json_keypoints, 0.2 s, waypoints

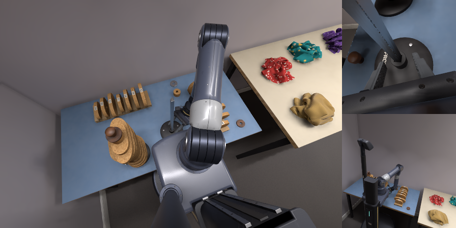R 271 21 52, -26 68 -68, 94 34 -2, 57. Base. Camera -1 133 876, 40 -14 -91, -33 -94 0
{"arm": {"points": [301.8, -61.3, 133.7, 234.4, 7.6, 52.4, 306.8, 33.9, 51.3]}, "base": [0.0, 0.0, 0.000]}

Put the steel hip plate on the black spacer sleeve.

{"arm": {"points": [308.1, -74.6, 153.0, 228.2, -9.9, 72.4, 325.4, 25.9, 71.3]}}
